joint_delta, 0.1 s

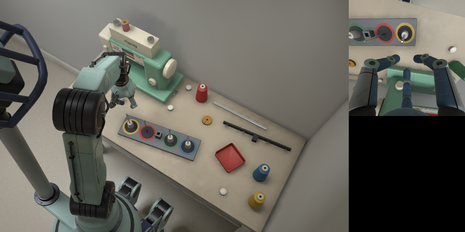R joints -28 4 117 -9 50 -39, 337 171 155, 0 -2 -100, 30 95 -2, 35, tips 0 -26 146, 22 13 146, -22 13 147. Torso joints 143. Base. Camera -53 -358 1230, 36 28 -89, 56 -83 -3

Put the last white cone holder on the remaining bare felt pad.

R477579424495498526501t500501500i500500500m500499499 B500500500
